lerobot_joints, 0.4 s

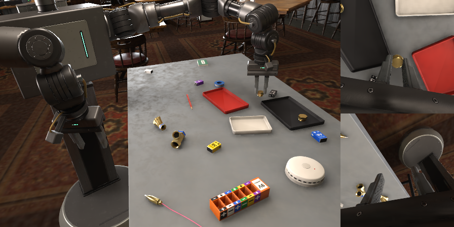R joints 107 9 -106 89 -69 30 26, 500 -38 154, -21 15 -96, -56 -83 -1, 55. L joints 112 64 -130 69 -73 15 44, 483 651 89, 2 2 -100, -76 -65 -3, 21. Torso joints 685. Base. Camera 1084 -102 547, -76 41 -51, 52 85 -9
{"right_j1.pos": 106.9, "right_j2.pos": 9.1, "right_j3.pos": -106.5, "right_j4.pos": 89.0, "right_j5.pos": -69.0, "right_j6.pos": 30.5, "right_j7.pos": 26.3, "right_grip.pos": 50, "left_j1.pos": 112.4, "left_j2.pos": 64.2, "left_j3.pos": -130.5, "left_j4.pos": 68.7, "left_j5.pos": -73.3, "left_j6.pos": 14.8, "left_j7.pos": 44.5, "left_grip.pos": 19, "t1.pos": 684.8, "forward.pos": 0.0, "left.pos": 0.0, "turn_left.pos": 0.0}

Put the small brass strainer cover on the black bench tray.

{"right_j1.pos": 106.9, "right_j2.pos": 9.1, "right_j3.pos": -106.4, "right_j4.pos": 89.1, "right_j5.pos": -69.0, "right_j6.pos": 30.5, "right_j7.pos": 26.4, "right_grip.pos": 50, "left_j1.pos": 97.3, "left_j2.pos": 49.7, "left_j3.pos": -138.8, "left_j4.pos": 30.7, "left_j5.pos": -66.8, "left_j6.pos": 38.1, "left_j7.pos": 28.6, "left_grip.pos": 0, "t1.pos": 684.6, "forward.pos": 0.0, "left.pos": 0.0, "turn_left.pos": 0.0}
